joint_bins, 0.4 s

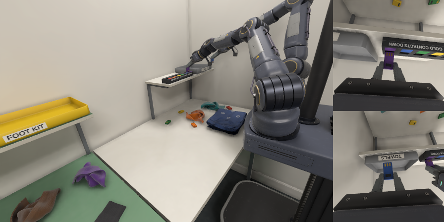R joints 17 9 0 101 15 14 -40, 576 -376 432, 82 1 -58, 0 100 1, 27. L joints -61 73 -48 50 -10 36 52, 673 -181 397, 82 -1 -57, 0 100 -1, 27. Torso joints 552. Base. Camera -5 784 563, 65 -65 -41, -73 -67 -9

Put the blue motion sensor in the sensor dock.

128 128 128 128 128 128 128 2 127 128 128 130 128 127 129 0 128 128 128 128
